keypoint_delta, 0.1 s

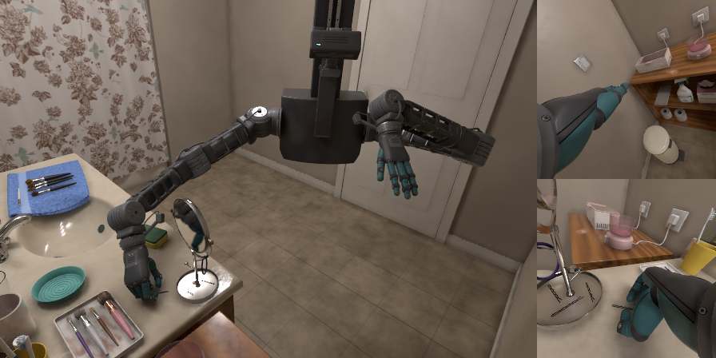R -283 688 603, 34 94 2, 7 0 -100, 8, tips 17 31 107, 18 64 108, 6 44 74, -10 40 66. L 326 431 753, 1 99 -11, -5 11 99, 30, tips 56 -104 75, 27 -144 97, 4 -153 102, -17 -145 97. Base. Camera 690, 1 48 87, 100 -2 0

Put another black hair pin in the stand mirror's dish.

R501502501500499494499499503t500500500i500500500m500500500r500500500 L500500500499500504500499496i500500500m500500500r500500500 B500500500
